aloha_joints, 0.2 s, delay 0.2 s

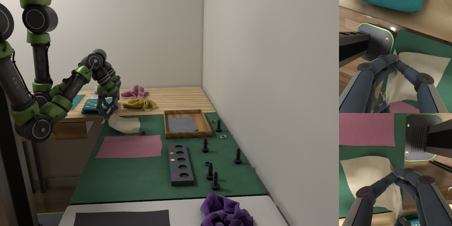R joints -51 7 122 -24 -104 -144, 358 75 85, -12 -1 -99, -99 -8 12, 0, tips 0 -6 146, 12 6 147, -12 4 147. L joints -2 -13 144 -8 -102 -171, 346 225 86, -18 -1 -98, 96 20 -18, 0, tips 0 5 147, 12 -5 147, -12 -5 148. Torso joints 554. Base. Camera 589 -1149 509, 4 94 -33, 100 -5 -2
[-0.036, -0.222, 2.510, -0.142, -1.785, -2.979, 0.00, 0.000, 0.005, 0.147, 0.012, -0.005, 0.147, -0.012, -0.005, 0.148, -0.896, 0.127, 2.126, -0.422, -1.813, -2.521, 0.00, 0.000, -0.006, 0.146, 0.012, 0.006, 0.147, -0.012, 0.004, 0.147, 0.554, 0.000, 0.000, 0.000]

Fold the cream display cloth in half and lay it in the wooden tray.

[-0.034, -0.333, 2.520, -0.121, -1.704, -2.972, 0.00, 0.000, -0.011, 0.139, 0.012, 0.006, 0.142, -0.012, 0.010, 0.141, -0.944, 0.059, 2.145, -0.428, -1.796, -2.461, 0.00, 0.000, 0.010, 0.138, 0.012, -0.005, 0.141, -0.012, -0.009, 0.141, 0.554, 0.000, 0.000, 0.000]
